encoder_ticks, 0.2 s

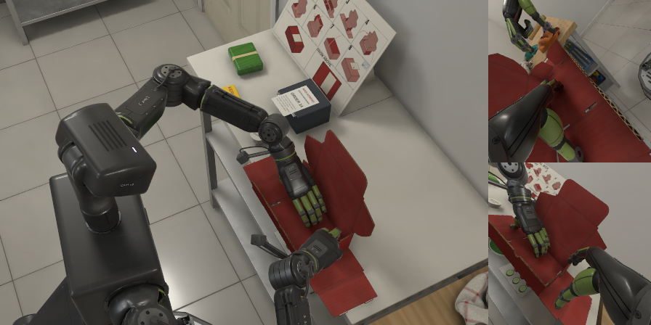R joints 67 49 -74 128 39 -60 57, 453 -67 948, 18 22 -96, 85 45 26, 78, tips 15 0 125, 24 91 126, 7 96 125, -10 40 67, -21 39 60. L joints 70 49 -83 96 98 -49 -51, 487 142 846, 16 -1 -99, -9 100 -2, 96, tips 14 37 105, 21 -129 107, 4 -130 108, -13 -131 104, -31 -125 84. Torso joints 395. Base. Camera 89 -696 2244, 18 58 -80, 95 -32 -2
2810,2605,1207,3504,2497,1368,2700,78,15,0,125,24,91,126,7,96,125,-10,40,67,-21,39,60,2841,2610,1104,3140,3167,1491,1469,96,14,37,105,21,-129,107,4,-130,108,-13,-131,104,-31,-125,84,395,0,0,2048

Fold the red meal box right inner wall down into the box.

2809,2693,1196,3478,2603,1542,2533,71,15,3,125,24,88,126,7,91,125,-10,40,67,-21,38,60,2824,2608,1092,3126,3162,1491,1458,96,20,32,108,22,-128,108,8,-112,116,-12,-131,104,-31,-125,83,395,0,0,2048
